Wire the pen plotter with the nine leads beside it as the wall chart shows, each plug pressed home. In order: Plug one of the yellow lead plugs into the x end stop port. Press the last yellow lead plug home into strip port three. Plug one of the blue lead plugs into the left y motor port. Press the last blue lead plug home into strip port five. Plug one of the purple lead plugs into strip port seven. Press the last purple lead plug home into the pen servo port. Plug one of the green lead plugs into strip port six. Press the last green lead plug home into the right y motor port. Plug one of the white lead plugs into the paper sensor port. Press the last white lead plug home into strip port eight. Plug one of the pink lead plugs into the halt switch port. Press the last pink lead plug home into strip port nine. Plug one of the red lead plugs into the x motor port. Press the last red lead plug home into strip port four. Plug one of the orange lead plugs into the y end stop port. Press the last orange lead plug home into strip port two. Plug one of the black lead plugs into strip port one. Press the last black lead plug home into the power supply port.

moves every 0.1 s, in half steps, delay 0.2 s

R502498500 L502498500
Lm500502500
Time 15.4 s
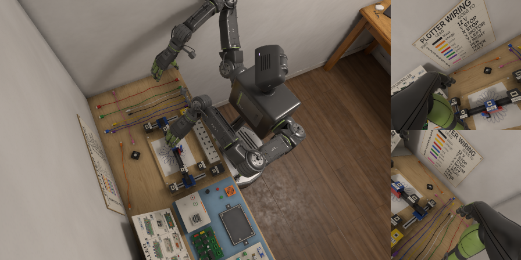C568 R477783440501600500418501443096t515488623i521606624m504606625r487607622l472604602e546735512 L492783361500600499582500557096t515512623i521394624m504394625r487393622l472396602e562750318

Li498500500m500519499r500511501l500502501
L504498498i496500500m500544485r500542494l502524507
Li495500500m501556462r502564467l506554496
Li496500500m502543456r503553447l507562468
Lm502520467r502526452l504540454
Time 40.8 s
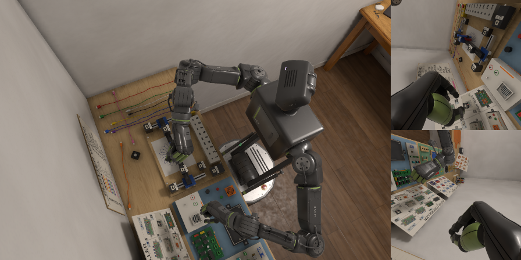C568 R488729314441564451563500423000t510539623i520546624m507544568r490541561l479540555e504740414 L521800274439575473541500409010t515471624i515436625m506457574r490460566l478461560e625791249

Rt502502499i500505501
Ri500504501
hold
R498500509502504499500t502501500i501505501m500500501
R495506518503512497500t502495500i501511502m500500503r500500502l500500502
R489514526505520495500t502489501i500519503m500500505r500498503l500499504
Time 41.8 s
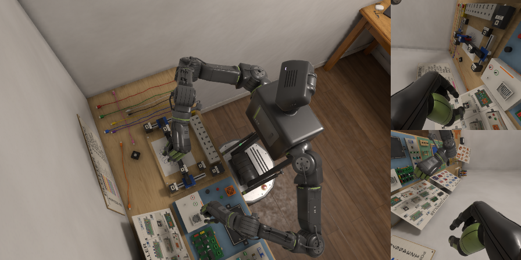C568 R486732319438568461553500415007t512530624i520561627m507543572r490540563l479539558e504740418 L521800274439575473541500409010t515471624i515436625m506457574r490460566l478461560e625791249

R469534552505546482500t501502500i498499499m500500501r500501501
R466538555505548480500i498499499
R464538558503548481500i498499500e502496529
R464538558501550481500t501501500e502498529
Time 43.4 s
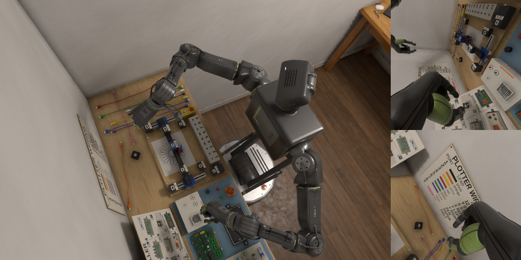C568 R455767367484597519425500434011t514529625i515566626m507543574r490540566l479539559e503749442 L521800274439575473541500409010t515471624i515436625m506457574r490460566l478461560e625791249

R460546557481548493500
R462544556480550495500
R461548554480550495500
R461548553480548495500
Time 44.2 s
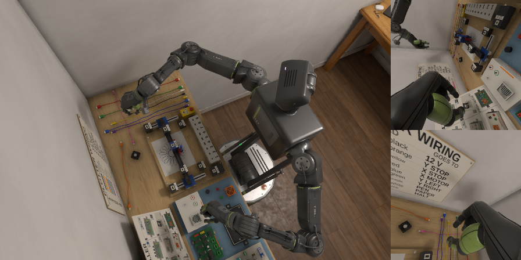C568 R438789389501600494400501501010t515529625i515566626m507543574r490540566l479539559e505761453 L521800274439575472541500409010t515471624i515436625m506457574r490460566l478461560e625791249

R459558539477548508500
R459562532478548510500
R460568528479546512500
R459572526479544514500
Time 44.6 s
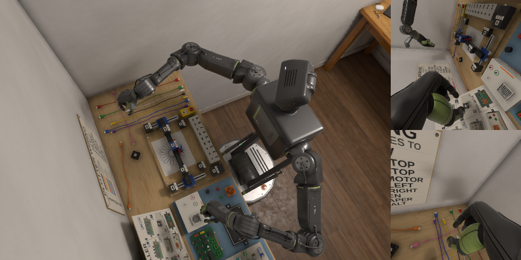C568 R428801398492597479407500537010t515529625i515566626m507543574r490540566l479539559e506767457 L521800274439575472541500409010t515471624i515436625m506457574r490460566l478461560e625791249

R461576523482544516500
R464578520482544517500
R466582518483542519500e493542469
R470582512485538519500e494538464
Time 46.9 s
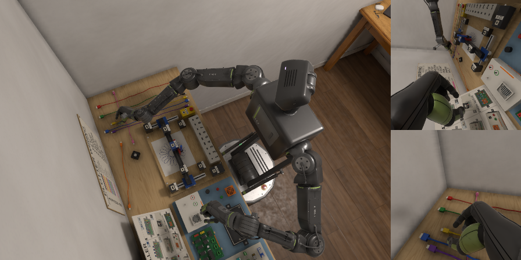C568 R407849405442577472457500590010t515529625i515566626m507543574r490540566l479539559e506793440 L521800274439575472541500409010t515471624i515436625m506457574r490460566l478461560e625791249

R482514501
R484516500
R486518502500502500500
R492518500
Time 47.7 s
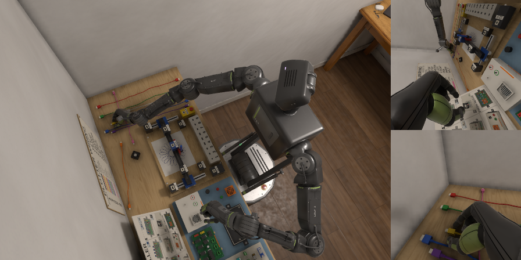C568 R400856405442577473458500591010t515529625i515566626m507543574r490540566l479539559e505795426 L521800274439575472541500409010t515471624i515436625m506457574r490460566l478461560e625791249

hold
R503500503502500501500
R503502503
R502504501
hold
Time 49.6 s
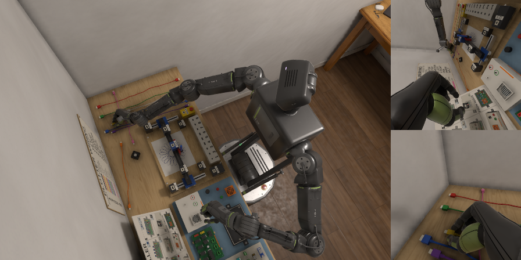C568 R400856405441576474458499591003t517532625i516557627m507543575r490540566l479539559e505796425 L521800274439575473541500409010t515471624i515436625m506457574r490460566l478461560e625791249

Rt500516495i503487494
Ri502488494m500500497r500500497
Rt499518495i502484494m500500497r500500497l501500498
Rm500500497l501500498
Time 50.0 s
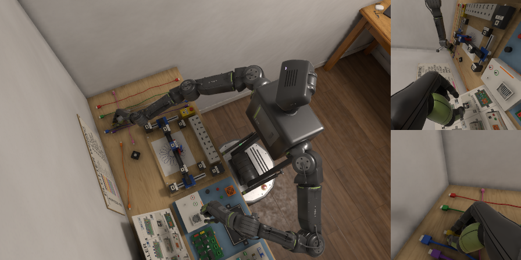C568 R400856405441577473458499591001t517532625i516554626m507543572r490540563l479539557e505796425 L521800274439575472541500409010t515471624i515436625m506457574r490460566l478461560e625791249

hold
Ri503483494m500500497r500500497l500500498
R503502503
R503496503
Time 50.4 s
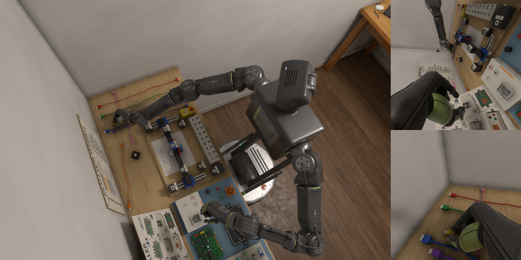C568 R400856405441576473458499591001t517533625i516555626m507543569r490540561l480539555e505796425 L521800274439575473541500409010t515471624i515436625m506457574r490460566l478461560e625791249

R503488503m500500497r500501498l500501498
R503472503t500514495i503485494
R507456504499498498500t501510497i502489496m500500497
R512444507503494495500t501508498i502491497m500501499r499501499l500501499e495470547
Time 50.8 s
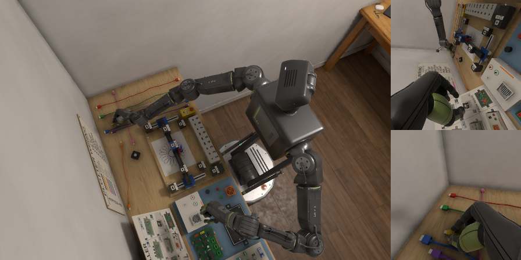C568 R400856405442577474458499591001t515534625i516555626m507544566r490540558l479539553e505796426 L521800274439575473541500409010t515471624i515436625m506457574r490460566l478461560e625791249

R517436510504490493500i501491497r499502500l500501500e495462555
R522426512505486488500t501510497i501490497m500501501
R529420515508482483500
R538414516511478480500t502512496i502488496
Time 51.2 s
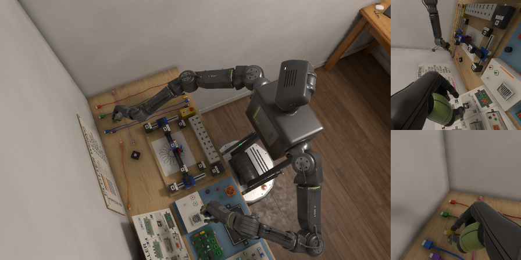C568 R402845406445579473455499589002t515533625i517555626m507544564r490542557l478541551e504790436 L521800274439575472541500409010t515471624i515436625m506457574r490460566l478461560e625791249

R545408521514474477500t501513496i502486495m500500499r500500499
R550402523518470474500t502514496i503485495l500500499
R555398524522466473500t502515495i503484494e509442545
R556396524525462472500t502517494i503482493m500500499r500501499e511440539
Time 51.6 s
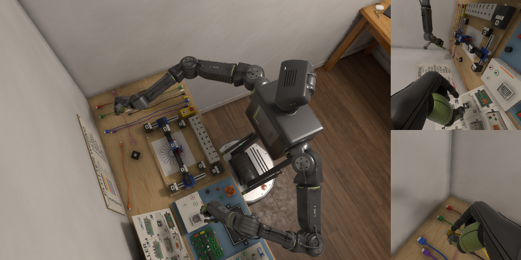C568 R410828410461588472441499581001t516534625i516555626m507545565r490543557l478541552e505781450 L521800274439575472541500409010t515471624i515436625m506457574r490460566l478461560e625791249

R554396522528458474500l500501500
R552396521529456477500t502516495
R550396517530454479500
R548396516529452484500
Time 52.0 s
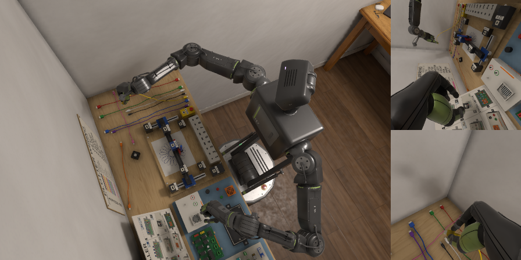C568 R422807416485597482421499562001t516534624i516555626m507545563r490543556l478541551e508769460 L521800274439575472541500409010t515471624i515436625m506457574r490460566l478461560e625791249

R546396514530450488500
R546398514530450489500t502515496i503485495
R545400512531450491500t502510497i502490496e507452502
R543402511532448495500t501509498i501491497l501499500
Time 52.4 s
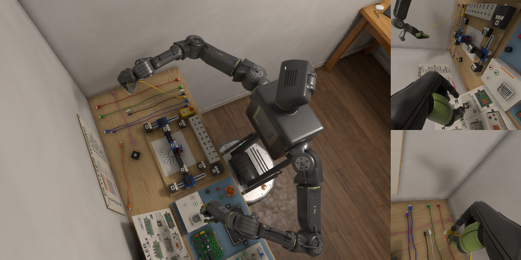C568 R433785420500600501405499531001t516534625i516555626m507545563r490543556l478542551e510760463 L521800274439575472541500409010t515471624i515436625m506457574r490460566l478461560e625791249

R542404509531448500500m500500501r500499501l501499501
R544408500528446503500m500500502
R544414488526444505500
R545424469525442508500
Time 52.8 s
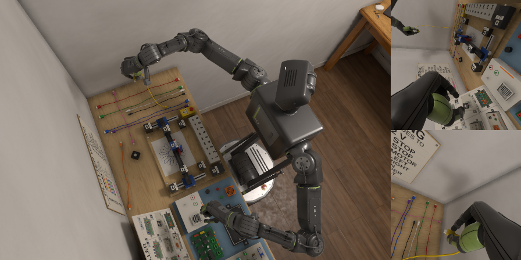C568 R442764423498597524400500493002t516533625i516556626m507545563r490543556l478541551e512751465 L521800274439575472541500409010t515471624i515436625m506457574r490460566l478461560e625791249

R547432452524442510500
R549442437520442511500
R550450426518442512500e498476486
R550458418514442513500e497476482
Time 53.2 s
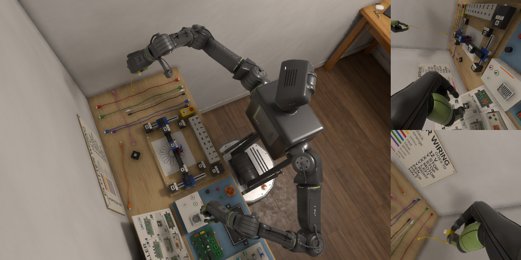C568 R450748418480591537412500453002t516533625i516556626m507545565r490542557l478541552e514746465 L521800274439575472541500409010t515471624i515436625m506457574r490460566l478461560e625791249

R550462411511444511500t501510497i502489497r500500501
R548468405510444512500t501511496i502488496m500500499r500501500
R547470402506446513500t501513496i503486495r500501499
R547476400504446513500t501511497i502488496l500500499
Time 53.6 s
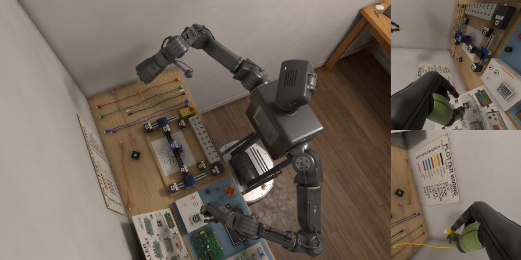C568 R459738400456583533440500420002t516533625i516556627m507545565r490542557l478541552e513742461 L521800274439575472541500409010t515471624i515436625m506457574r490460566l478461560e625791249

R546480396503446512500t501513496i502487495m500500499
R543482394503446512500t501514496i502486495l500501499e485488454
R543484393501448512500t501516495i502484494r500500499e485492452
R543486393499450511500t501517494i502483493m500500499e483496447
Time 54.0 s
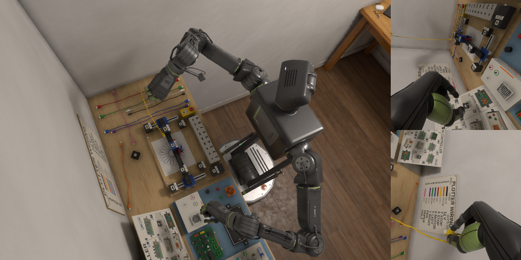C568 R469733377438577515476500403002t517533625i516555626m507545564r490543557l478541551e510739453 L521800274439575472541500409010t515471624i515436625m506457574r490460566l478461560e625791249

R540490391499450511500e483500440
R535490397497452511500i503483494
R535494401496454509500
R531494410498460507500
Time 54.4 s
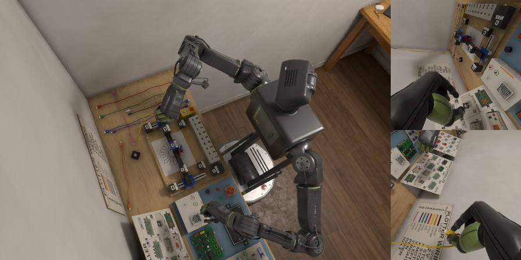C568 R477730353431572490514500401001t517534625i516555626m507545563r490543556l478542551e506738441 L521800274439575472541500409010t515471624i515436625m506457574r490460566l478461560e625791249

R527496420497464505500t500512496i502486495
R524496429495468505500t500508498i501490497
R520496438495472505500m500500501r500500501l501499501
R517496450497478505500i502490497m500500502
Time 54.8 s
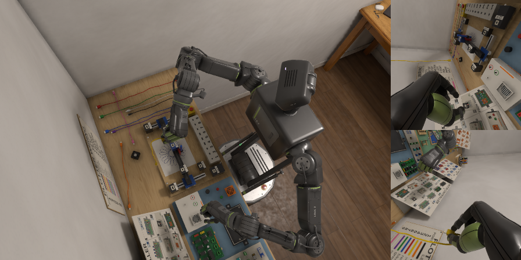C568 R484729331434568468544501410001t517534624i516556627m507545563r490543556l478542551e504739427 L521800274439575472541500409010t515471624i515436625m506457574r490460566l478461560e625791249

R513498459499482502500r500499501
R511498466499484502500e503502472
R509498473497488503500
R506496486
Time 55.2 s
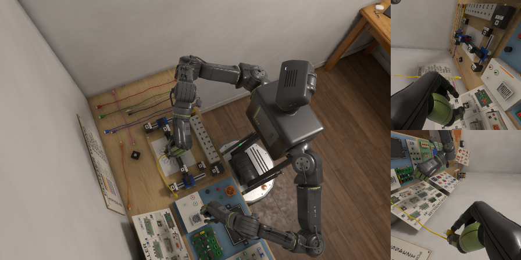C568 R487729318439565456559500419002t516533625i516555627m507545564r490543557l479541552e504740417 L521800274439575472541500409010t515471624i515436625m506457574r490460566l478461560e625791249

R503498497498498501500
hold
hold
R502498506500500500500
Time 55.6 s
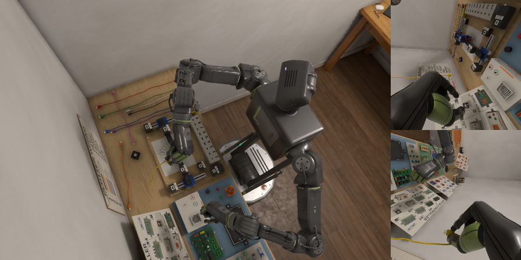C568 R489728314440564451563500423002t516533625i517555627m507545565r490542557l479541552e504740414 L521800274439575472541500409010t515471624i515436625m506457574r490460566l478461560e625791249

hold
hold
hold
hold
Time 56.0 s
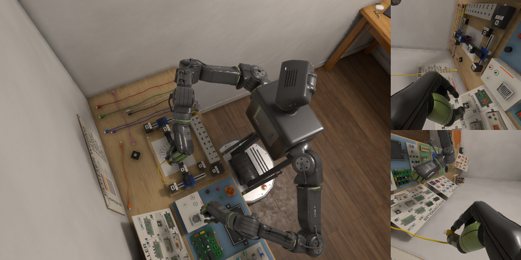C568 R489729314441564451563500423002t516533625i517555627m507545565r490542557l479541552e504740414 L521800274439575473541500409010t515471624i515436625m506457574r490460566l478461560e625791249

hold
hold
hold
hold
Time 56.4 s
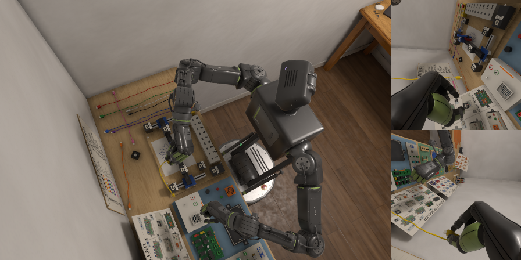C568 R489729314441564451563500423002t516533625i517555627m507545565r490542557l479541552e504740414 L521800274439575473541500409010t515471624i515436625m506457574r490460566l478461560e625791249

hold
hold
hold
hold
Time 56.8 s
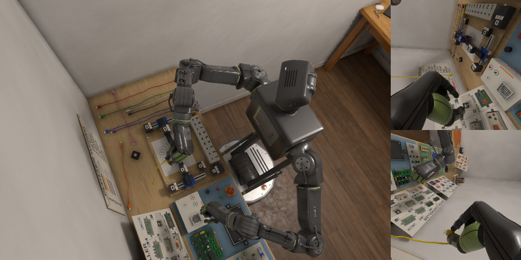C568 R489729314441564451563500423002t516533625i517555627m507545565r490542557l479541552e504740414 L521800274439575473541500409010t515471624i515436625m506457574r490460566l478461560e625791249

hold
Rt502510497i501491497r500500501l500500501
hold
hold
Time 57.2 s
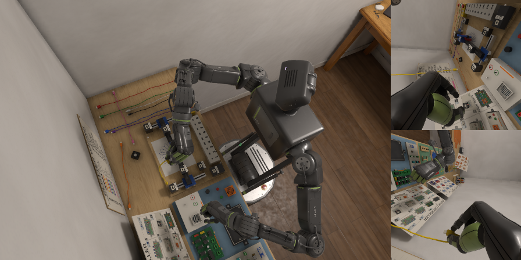C568 R489729314441564451563500423002t516533625i517555627m507545565r490542557l479541552e504740415 L521800274439575473541500409010t515471624i515436625m506457574r490460566l478461560e625791249

B493502492
B480506477
R508496506500500500500t500509498 B465511459
B454515446
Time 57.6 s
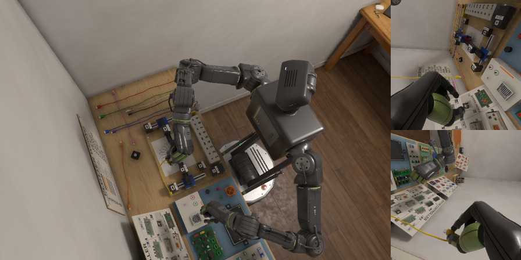C568 R488729315441564452563500422002t517534625i516556627m507545565r490542558l478541553e505740415 L520800274439575473541500409010t515471624i515436625m506457574r490460566l478461560e625791249

B449517440
B450516441
B458513451
B471509466
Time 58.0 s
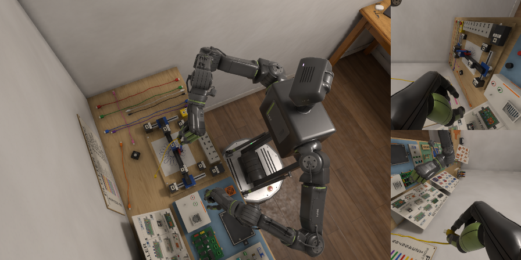C568 R501728336434564461551500414002t517534625i516556627m507545565r490542558l478541553e530740432 L526799291436574482527500404010t515471624i515436625m506457574r490460566l478461560e625790249

B488504484
hold
hold
hold
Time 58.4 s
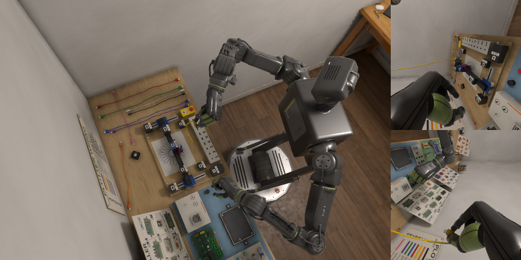C568 R512728349430564468541500409002t517534625i516556627m507545565r490542558l478541553e551740441 L532799302434574489516500401010t515471624i515436625m506457574r490460566l478461560e624791251

R512492505
hold
hold
hold
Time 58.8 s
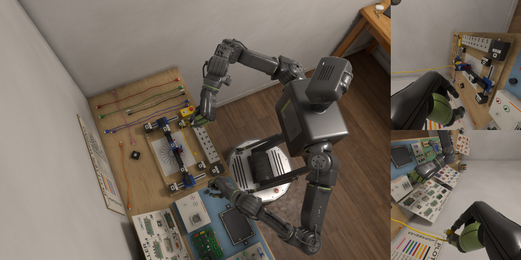C568 R508729349431565468541500409002t517534625i516556627m507545565r490542558l478541553e550740442 L529800302434575489517500401010t515471624i515436625m506457574r490460566l478461560e624791250

hold
hold
R502498503
hold
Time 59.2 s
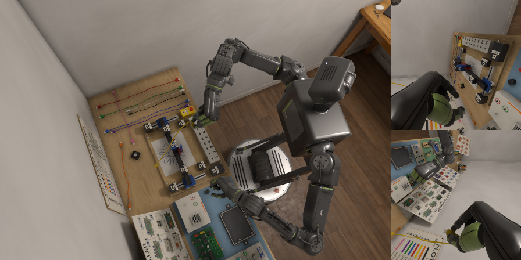C568 R509728348430564468541500409002t517534625i516556627m507545565r490542558l478541553e550740441 L530800302434575489517500401010t515471624i515436625m506457574r490460566l478461560e624791250

hold
hold
L500500519500498500500t500504500i500496500
L496504540499494503500
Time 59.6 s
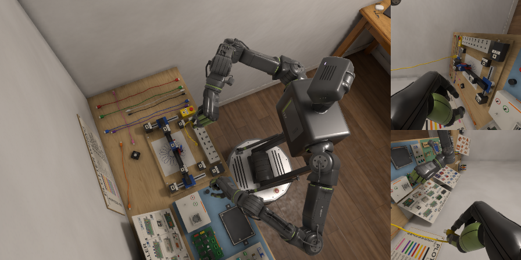C568 R509728348430564468541500409002t517534625i516556627m507545565r490542558l478541553e550740442 L530800302434575489517500401010t515471624i515436625m506457574r490460566l478461560e624791250

L492504558499492503500t500503500
Rt499509497 L490506566499492503500
L488508579499490503500
L485510588498488504500
